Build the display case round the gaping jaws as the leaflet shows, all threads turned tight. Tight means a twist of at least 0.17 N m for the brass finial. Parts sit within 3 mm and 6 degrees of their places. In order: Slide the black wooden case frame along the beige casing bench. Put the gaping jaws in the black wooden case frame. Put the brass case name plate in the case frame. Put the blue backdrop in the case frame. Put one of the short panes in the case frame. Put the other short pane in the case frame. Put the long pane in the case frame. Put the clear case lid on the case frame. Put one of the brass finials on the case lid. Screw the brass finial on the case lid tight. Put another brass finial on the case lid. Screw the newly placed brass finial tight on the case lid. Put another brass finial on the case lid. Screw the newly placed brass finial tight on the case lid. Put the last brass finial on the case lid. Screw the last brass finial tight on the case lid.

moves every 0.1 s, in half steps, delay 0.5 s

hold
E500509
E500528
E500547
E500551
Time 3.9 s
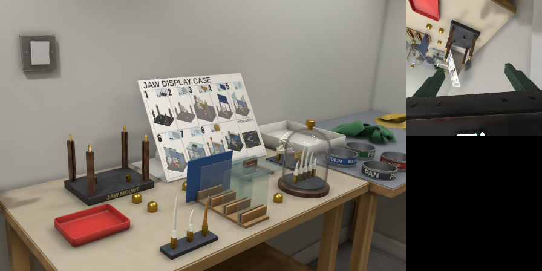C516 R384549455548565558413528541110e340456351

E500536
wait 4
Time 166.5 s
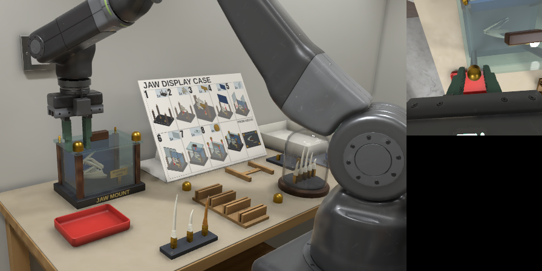C516 R431575472500600500570500572032e493468423

R502498500500394500500
R502498500500394500500
R502498500500394500500
R502498498500394500500
R502498498500400500468
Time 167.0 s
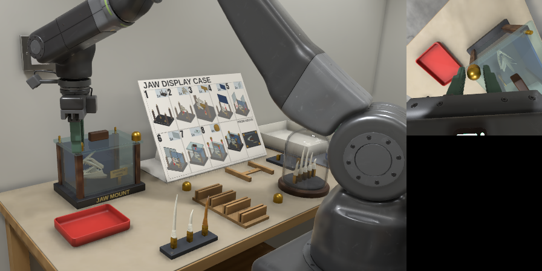C516 R431575472500600500476500597032e493468423

R502498500500438500500
hold
hold
R502498498500500502500
hold
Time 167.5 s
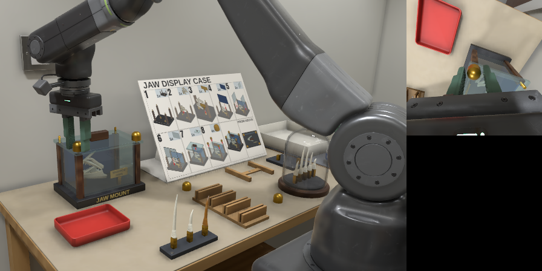C516 R431575472500600500402500522032e493467423

hold
R502498500500500500500
hold
hold
R502498498500544500500
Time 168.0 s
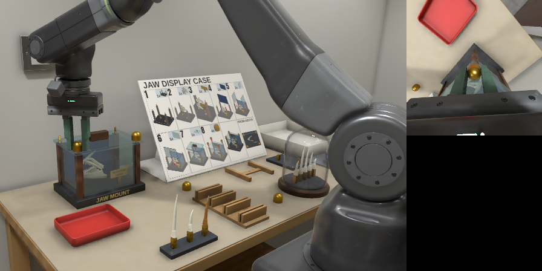C516 R431575472500600500400500504024e493467423

R502498498500588500500
R502498498500604500500
R502498500500604500500
R502498500500606500500
R502498500500606500500
R502498500500604500500
R502498500500604500500
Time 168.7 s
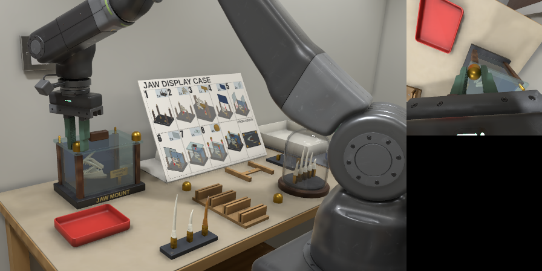C516 R431575472500600500416500554024e493467423

R502498500500606500500
R502498500500606500500
R502498500500606500500
R502498500502606500500
R502498500502604500500
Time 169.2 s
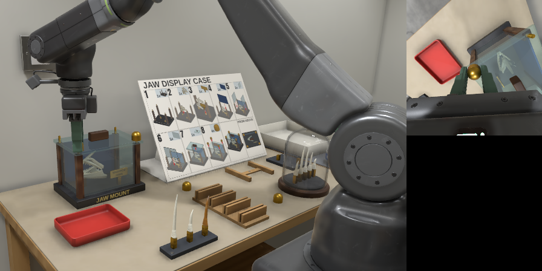C516 R431575472500600500499500600024e493468423

R502498500500604500500
R502498500500606500500
R502498500500606500500
R502498500500606500500
R502498500500606500500
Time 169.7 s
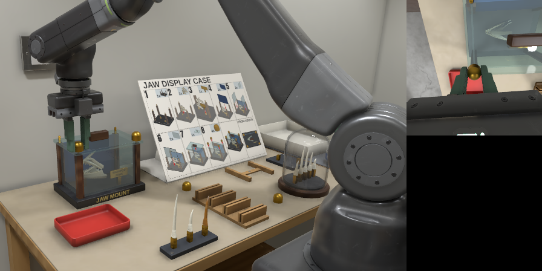C516 R431575472500600500584500555024e493467423

R502498500500604500500
R502498500500604500500
R502498500500606500500
R504498501500606500500
R502498500500606500500
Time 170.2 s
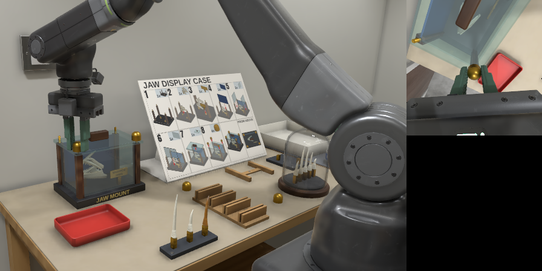C516 R431575472500600500591500458024e493467423

R502498500500600500510
R502498500500564500510
hold
hold
hold
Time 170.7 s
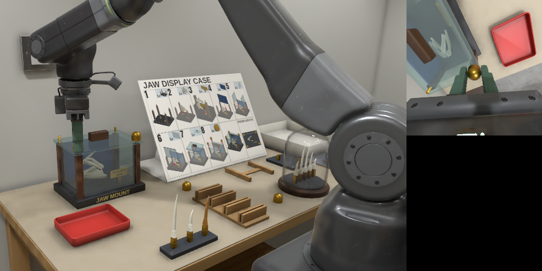C516 R431575472500600500525500403025e493467423

hold
hold
hold
R502482498
R504462501
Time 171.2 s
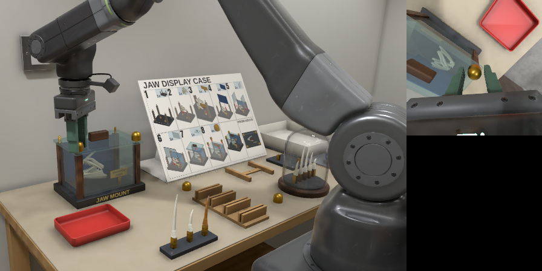C516 R431575472500600500487500401034e493467423

R508442503502498502500
R517436507503494505500
R538450518509482510500
R556472531516468515500
R567490539523454520500
R568498540529442519500
R569502538535436512500
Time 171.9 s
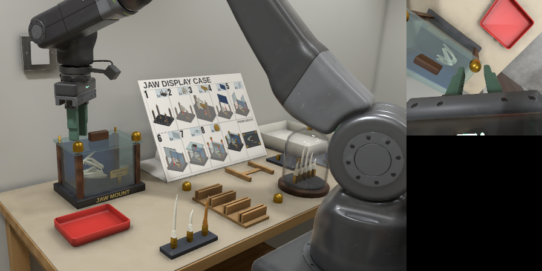C516 R433564473498600501489501401034e498462421

R565504535534434506503
R565504535531434495500
R567504535529434486500
R570504532526432480500
R572506532522432477500
